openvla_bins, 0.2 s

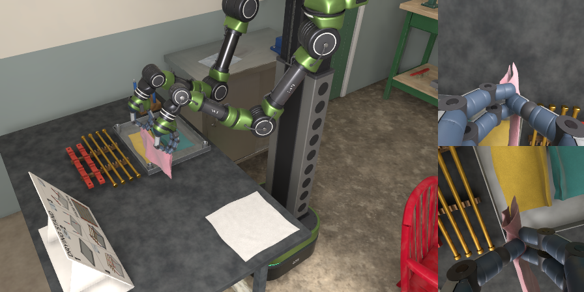R -320 -79 1636, 0 80 60, 92 -24 31, 0, tips 0 6 141, 12 17 145, -12 16 145. L -200 17 1510, 0 80 61, -83 34 -44, 0, tips 0 3 141, 12 -4 142, -12 1 146. Base. Camera 1918, 0 -80 -61

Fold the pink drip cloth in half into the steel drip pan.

128 128 128 128 128 128 0 128 128 128 128 128 128 128 128 128 128 128 128 128 128 128 0 128 128 128 128 128 128 128 128 128 128 82 128
